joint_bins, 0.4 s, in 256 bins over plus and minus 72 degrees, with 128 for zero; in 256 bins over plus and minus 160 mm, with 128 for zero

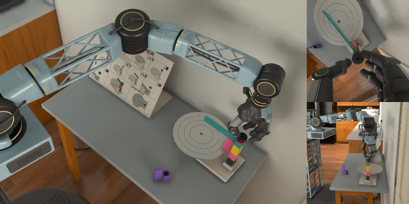R joints 0 79 -80 68 -104 -86 144, 767 -454 1062, 0 0 -100, 85 -52 0, 38, tips 0 -30 176, 30 15 175, 0 32 179, -30 18 175. Torso joints 638. Base. Camera 15 -740 2026, 45 48 -76, 77 -64 6

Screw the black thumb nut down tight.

131 122 125 130 124 124 123 117 128 117 128 128 145 130 128 138 128 128 144 129 128 128 128 128
